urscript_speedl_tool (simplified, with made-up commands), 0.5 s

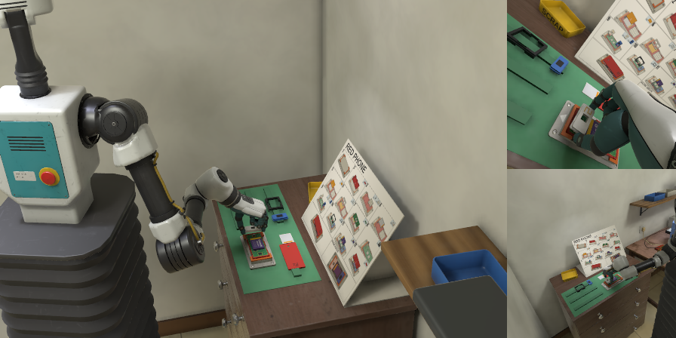R -61 1144 1583, 2 100 1, 98 -2 20, 28, tips 21 16 125, 16 74 126, 6 45 63, -10 42 56, -22 42 51. Base. Camera 1196, -3 51 86, 100 5 0

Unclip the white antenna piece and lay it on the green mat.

speedl(in_tool([0.087, 0.026, 0.001, 0.00, 0.00, 0.00]), a=5)
rq_move(221)
set_thumb([-0.014, -0.028, 0.014])
set_index([-0.008, 0.036, 0.021])
set_middle([0.000, 0.000, 0.000])
set_ring([0.000, 0.002, -0.002])
set_little([0.000, 0.000, 0.000])
set_base([0.000, 0.000, 0.000])
